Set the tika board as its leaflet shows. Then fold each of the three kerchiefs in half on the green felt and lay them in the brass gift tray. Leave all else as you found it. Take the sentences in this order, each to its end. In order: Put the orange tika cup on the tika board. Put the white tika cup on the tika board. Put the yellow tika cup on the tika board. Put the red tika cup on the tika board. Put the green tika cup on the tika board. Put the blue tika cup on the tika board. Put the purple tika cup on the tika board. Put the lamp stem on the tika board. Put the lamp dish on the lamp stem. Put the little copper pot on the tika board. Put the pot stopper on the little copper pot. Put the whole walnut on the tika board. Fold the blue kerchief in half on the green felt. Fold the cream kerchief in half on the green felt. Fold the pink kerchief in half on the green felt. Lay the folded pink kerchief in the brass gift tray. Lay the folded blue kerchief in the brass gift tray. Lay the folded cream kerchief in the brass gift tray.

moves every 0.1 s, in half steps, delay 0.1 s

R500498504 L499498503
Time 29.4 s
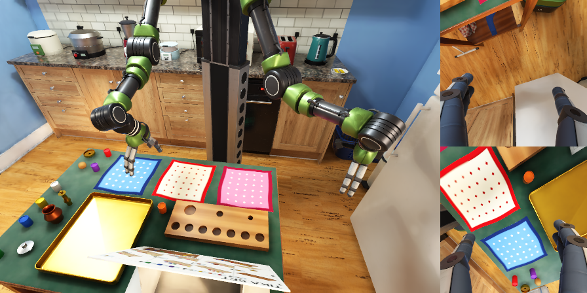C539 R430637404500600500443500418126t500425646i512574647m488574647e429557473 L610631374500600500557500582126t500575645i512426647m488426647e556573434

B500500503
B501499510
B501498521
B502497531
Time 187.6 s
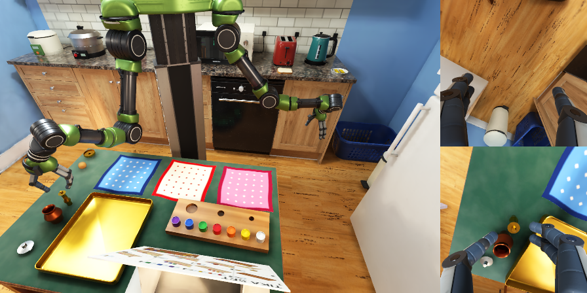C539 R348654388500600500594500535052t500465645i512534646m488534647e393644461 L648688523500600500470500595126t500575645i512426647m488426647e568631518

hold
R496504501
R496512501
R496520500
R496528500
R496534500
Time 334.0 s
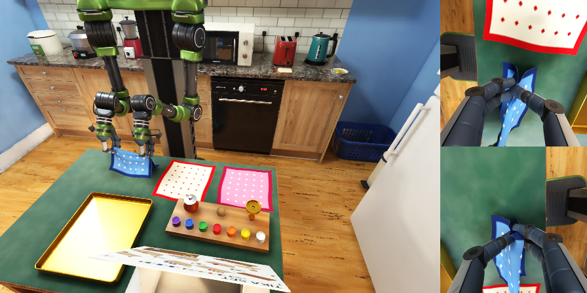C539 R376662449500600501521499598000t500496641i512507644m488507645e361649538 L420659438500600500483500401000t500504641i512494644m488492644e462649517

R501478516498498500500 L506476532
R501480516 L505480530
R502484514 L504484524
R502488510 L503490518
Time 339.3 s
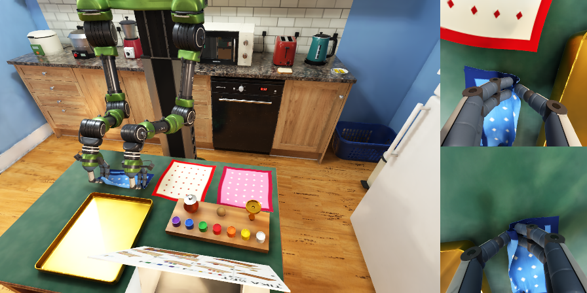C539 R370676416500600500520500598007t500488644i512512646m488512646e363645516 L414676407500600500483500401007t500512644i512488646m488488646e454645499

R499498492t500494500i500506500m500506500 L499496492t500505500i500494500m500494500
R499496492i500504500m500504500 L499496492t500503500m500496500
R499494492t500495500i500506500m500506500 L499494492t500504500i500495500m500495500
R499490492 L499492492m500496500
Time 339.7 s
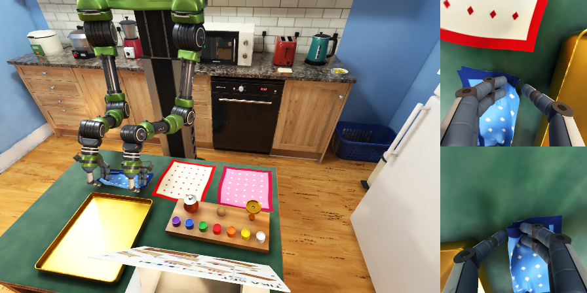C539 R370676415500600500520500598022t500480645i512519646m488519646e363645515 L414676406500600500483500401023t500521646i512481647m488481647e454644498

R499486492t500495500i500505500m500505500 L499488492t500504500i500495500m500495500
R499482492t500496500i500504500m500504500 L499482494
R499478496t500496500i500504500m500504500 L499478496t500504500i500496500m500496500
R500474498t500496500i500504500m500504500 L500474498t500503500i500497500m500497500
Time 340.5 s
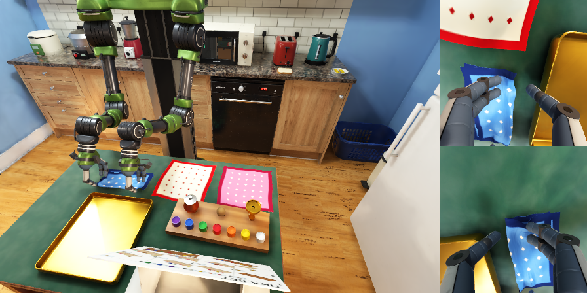C539 R370671413500600500520500598042t500470645i512529647m488529647e363643512 L414671404500600500483500401041t500530646i512471647m488472647e453643495

R501476506 L499478506t500504500i500496500m500496500
R501484506i500502500m500502500 L501482506
hold
hold
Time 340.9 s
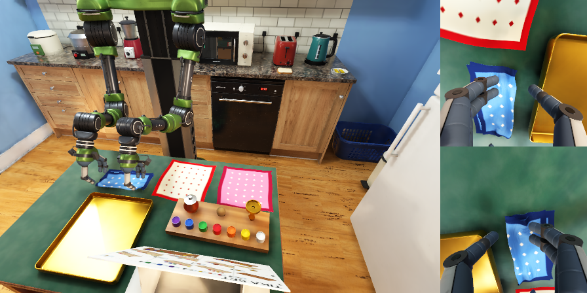C539 R370667414500600500520500598050t500466645i512533647m488533647e364643511 L414667405500600500483500401049t500534646i512467647m488467647e452643494

L500498502
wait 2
R501496506t500498500i500502500m500502500 L501496506t500502500i500498500m500498500
R502494510t500496500i500504500m500504500 L502494510t500504500i500496500m500496500
R503490516 L503490516502500500500
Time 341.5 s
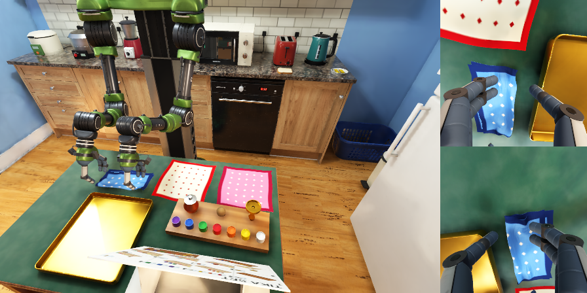C539 R370666414500600500520500598052t500465645i512534647m488534647e364643511 L414666405500600500483500401052t500535646i512466647m488466647e452643494

R503486520502500500500t500496500i500504500m500504500 L503488520t500503500i500496500m500496500
R504484524t500496500i500505500m500505500 L504484526t500504500i500496500m500496500
R505482528t500496500 L505484530i500496500m500496500
R507484531502500500500t500495500i500506500m500506500 L506484532502500500500t500506500i500495500m500495500
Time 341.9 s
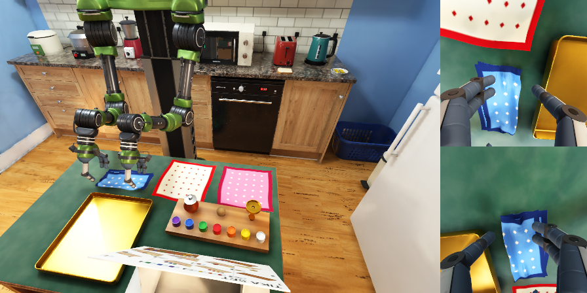C539 R370664417500600500520499598062t500460645i512539647m488539647e364644512 L415664408500600501483501401061t500540646i512461647m488461647e453643495

R508486533i500504500m500504500 L506486533t500504500
R506488533t500494500i500506500m500506500 L506488533t500506500i500494500m500494500
R506490533502500500500t500496500i500504500m500504500 L506490533502500500500i500496500
R506492533t500494500i500505500m500505500 L504492534502500500500t500505500i500494500m500494500
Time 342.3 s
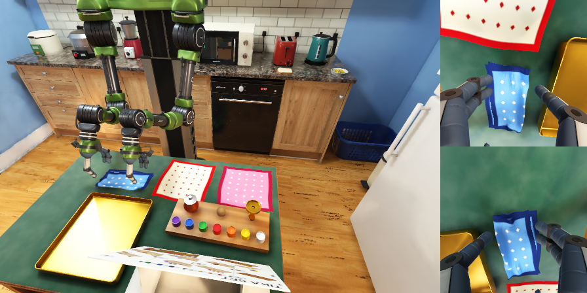C539 R371662422500600501520499598073t500454645i512545647m488545647e364645515 L416662413500600501483501401073t500546646i512456647m488456647e453644498

R506492533504498499500t500496500 L504492534t500504500
R506494533t500495500i500505500m500505500 L506494535502500500500t500505500i500494500m500495500
R506494535m500504500 L506494535502500500500t500504500m500496500
R506494535t500495500i500506500m500506500 L506494535t500505500i500495500m500495500
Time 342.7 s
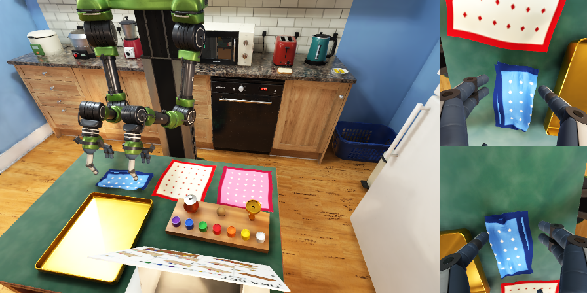C539 R372661427501600503520497598084t500449646i512550647m488549647e364645518 L416661418500600502483502401083t500551646i512450647m488450647e455645501

R506494535i500504500m500504500 L506494535502500500500t500505500i500496500m500495500
R506496535502498500500t500495500i500506500m500506500 L506494535502500500500t500505500i500495500m500494500
R506496535t500496500m500504500 L506494535t500505500i500495500
R506496535t500495500i500505500m500505500 L506496535502500500500t500505500i500495500m500495500
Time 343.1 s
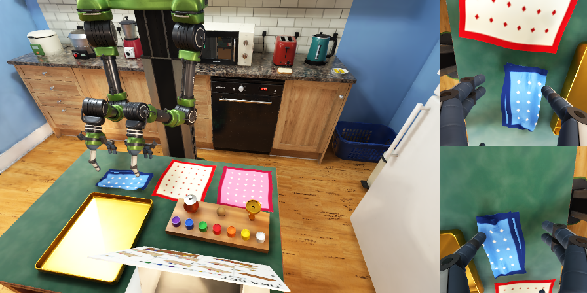C539 R373660432501600503519497598094t500444646i512555647m488555647e363647522 L417660423500600503483503401095t500557646i512445647m488444647e456646505

R507496537502498500500t500496500i500504500m500504500 L507496537t500505500i500495500m500495500
R507496537502498500500t500495500i500505500m500505500 L507496537502500500500t500505500i500495500m500495500
R507496537t500496500i500504500m500504500 L507496537t500505500i500495500m500495500
R506498533502498500500t500495500i500504500m500504500 L506498533
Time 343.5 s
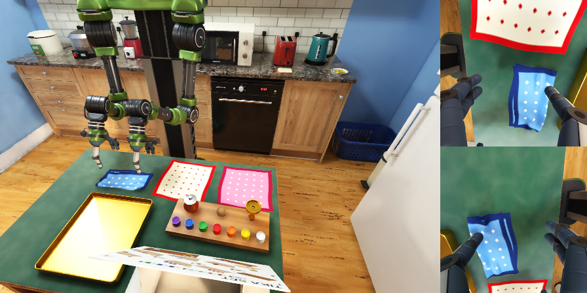C539 R374660438501600504518496598105t500438646i512561647m488561647e363648526 L418660429501600504483504401106t500563646i512439647m488439647e458647508

R505498530t500496500i500504500m500504500 L505498530502500500500t500503500i500497500m500497500
R504500524502498500500 L504500524
R503498518 L503500518
R502498512
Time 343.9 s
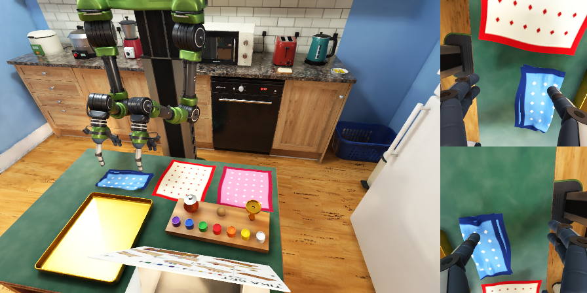C539 R375660442501600505517495598114t500434646i512565647m488565647e363648529 L419660434501600505483505402114t500566646i512435647m488435647e459648511

L501498506
hold
hold
hold
B500507500
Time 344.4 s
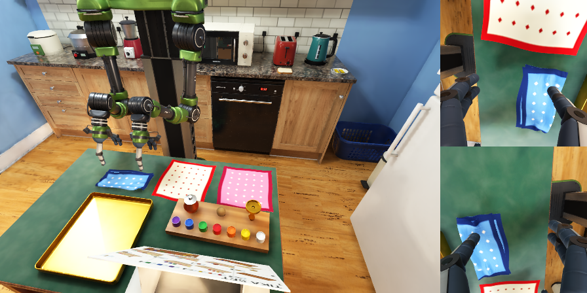C539 R375660443501600505517495598114t500434646i512565647m488565647e363648530 L419660434501600505483505402114t500567646i512435647m488435647e459648512

B500518500
B500531500
L510500500 B500542501
B500552501
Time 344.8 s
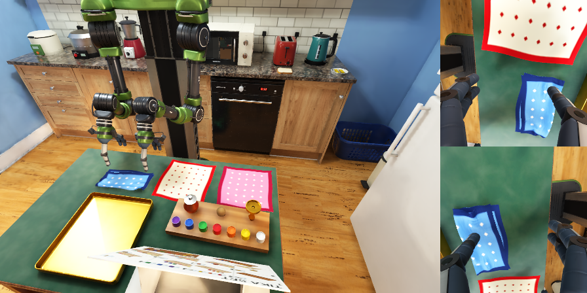C539 R383660442502600505517495598114t500434646i512565647m488565647e369648529 L427660433501600505483505402114t500567646i512435647m488435647e466648511

B500559501
B500562501
B500563501
B499562501
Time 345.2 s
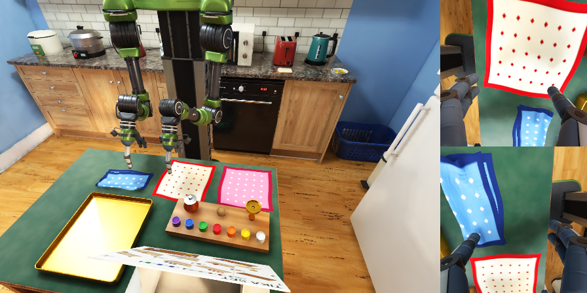C539 R410660437501600505516495598114t500434646i512565647m488565647e393648524 L454660428501600505484505401114t500567646i512435647m488435647e490648507

B499559501
B500553501
B500544500
B500533500
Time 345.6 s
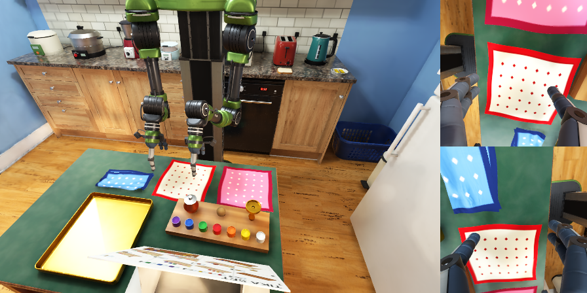C539 R435660433501600505516495599114t500434646i512565647m488565647e419648520 L479660424500600505484505401114t500567646i512435647m488435647e516648503

B500521500
hold
R494500503
hold
